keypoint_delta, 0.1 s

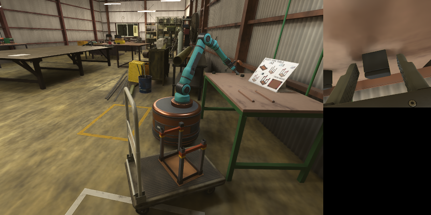R 1029 473 2240, 73 67 -10, 13 0 99, 60. Base. Camera 1214, 0 40 91, 100 -1 0

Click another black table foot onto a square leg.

R502503500 B500500500
